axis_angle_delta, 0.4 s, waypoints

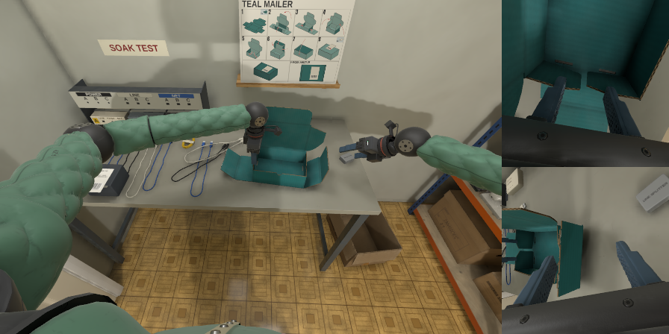R 790 -247 154, 42 56 -71, 27 -83 -49, 76. L 777 113 81, 1 0 -100, -100 0 -1, 49. Base. Head 10 48. Camera 139 12 737, 66 12 -74, 18 -98 0

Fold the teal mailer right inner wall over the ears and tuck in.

right position: 2.2 2.0 -5.7; rotation: 0.29 0.31 -0.91 15.7
left position: 0.0 -0.1 -0.9; rotation: -0.78 0.59 -0.20 0.4; gripper: 5.0
base: 0.0 0.0 0.0
